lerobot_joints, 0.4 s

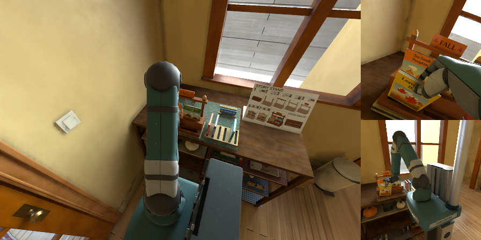R joints 72 32 131 -42 27, 255 -506 175, 39 -31 -87, -8 -95 30, 2, tips 15 34 124, 16 58 125, 7 45 62. Torso joints 736. Base. Head -70 47. Camera -33 98 843, 23 -64 -73, -94 -34 0
{"j1.pos": 72.0, "j2.pos": 31.9, "j3.pos": 130.8, "j4.pos": -42.0, "j5.pos": 27.4, "grip.pos": 2, "thumb_x.pos": 15.3, "thumb_y.pos": 33.9, "thumb_z.pos": 123.7, "index_x.pos": 15.9, "index_y.pos": 57.5, "index_z.pos": 124.9, "middle_x.pos": 6.8, "middle_y.pos": 44.7, "middle_z.pos": 62.4, "t1.pos": 736.0, "forward.pos": 0.0, "left.pos": 0.0, "turn_left.pos": 0.0, "pan.pos": -69.9, "tilt.pos": 47.0}

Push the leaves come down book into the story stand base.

{"j1.pos": 72.6, "j2.pos": 31.1, "j3.pos": 125.4, "j4.pos": -29.3, "j5.pos": 25.9, "grip.pos": 0, "thumb_x.pos": 16.2, "thumb_y.pos": 46.8, "thumb_z.pos": 119.7, "index_x.pos": 17.8, "index_y.pos": 44.9, "index_z.pos": 120.1, "middle_x.pos": 6.8, "middle_y.pos": 44.6, "middle_z.pos": 62.3, "t1.pos": 736.1, "forward.pos": 0.1, "left.pos": 0.0, "turn_left.pos": 0.0, "pan.pos": -69.9, "tilt.pos": 47.0}
